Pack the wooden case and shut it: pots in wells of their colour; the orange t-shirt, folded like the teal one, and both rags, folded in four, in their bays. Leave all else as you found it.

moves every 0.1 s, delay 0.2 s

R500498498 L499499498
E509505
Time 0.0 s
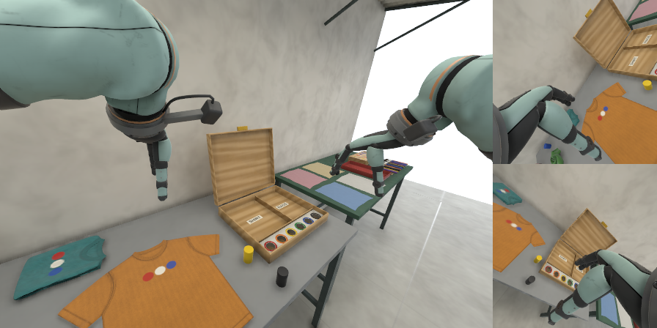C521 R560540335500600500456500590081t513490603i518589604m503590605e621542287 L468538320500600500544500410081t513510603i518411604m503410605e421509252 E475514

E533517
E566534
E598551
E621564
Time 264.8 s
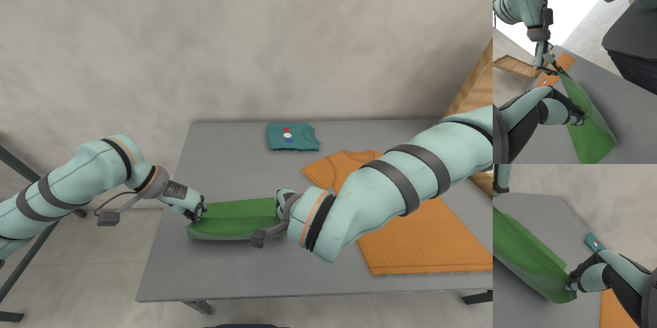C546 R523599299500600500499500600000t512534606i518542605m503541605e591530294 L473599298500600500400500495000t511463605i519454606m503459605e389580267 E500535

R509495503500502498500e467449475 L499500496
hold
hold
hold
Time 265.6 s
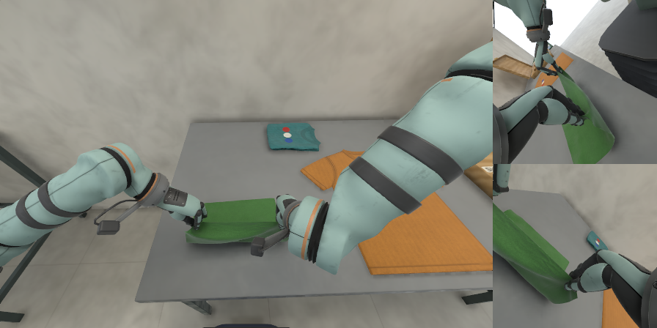C546 R523601297500600499498501600000t512534606i518542605m503541605e570501286 L472601296500600500400500495000t511463605i519454606m503459605e389582266 E500535

hold
R501499500 L501499500
R500499502 L500499502
R500500505 L500500504501500499500
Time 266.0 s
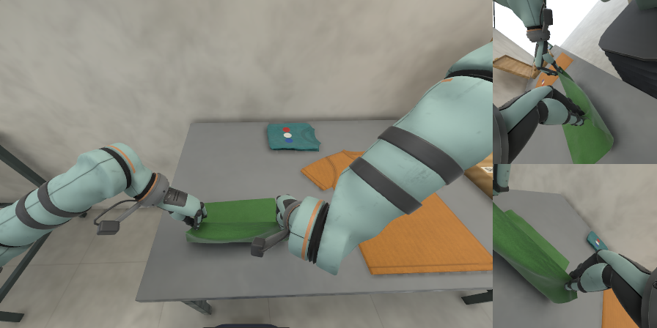C546 R523601297500600500498500600000t512534606i518542605m503541605e571501286 L473601296500600500400500495000t511463605i519454606m503459605e389582266 E500535

R500500508498499500500 L500501506501500498500
R499500510497498500500 L499501508500499497500
R499501512497498500500 L498501510500499496500e503511496
R499502513497499500500 L498501511501499496500
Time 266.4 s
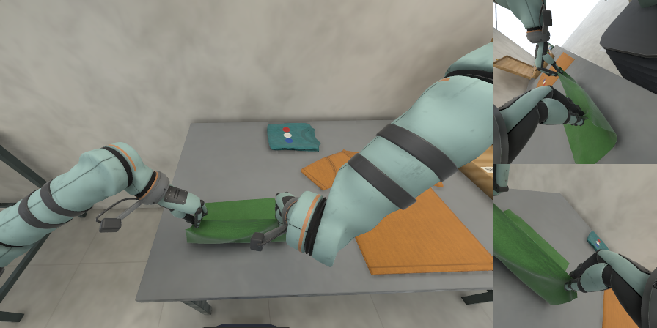C546 R523601300500600498498502600000t512534606i518542605m503541605e572502287 L472601298502600500400502495000t511463605i519454606m503459605e389583266 E500535

R499501514497499500500 L499502511501499496500
R499501514497498500500 L499502511501499496500
R499502514497498500500 L498502511501499496500
R498502513497499500500 L498503511500499496500
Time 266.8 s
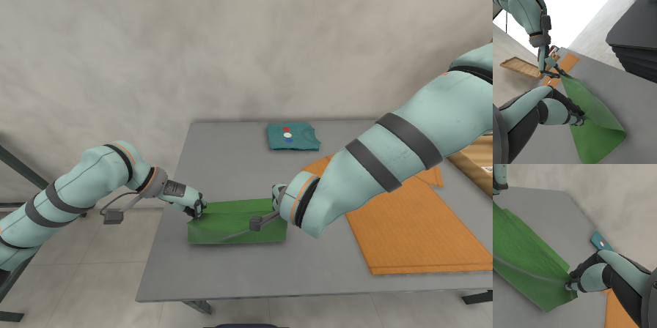C546 R522602306501600493496507600000t512534606i518542605m503541605e575504287 L472602303508600501401508493000t511463605i519454606m503459605e390587264 E500535

R498504512496499500500 L499504510500499496500
R499506512496499500500 L499505510501499495500
R499507512496499500500 L498507509501499495500
R499507511496499500500 L498507509501499495500
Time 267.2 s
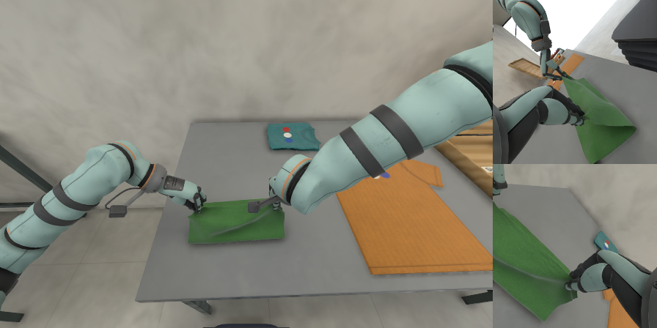C546 R521604312501599487493513599000t512534606i518542605m503541605e576506289 L471604309515599501401515492000t511463605i519454606m503459605e392590263 E500535

R499508511496499500500 L499508509501498495500
R499508511496499500500 L499508509501498495500
R500508510496499500500 L498508509501499496500
R499508510496499500500 L499507509501499496500
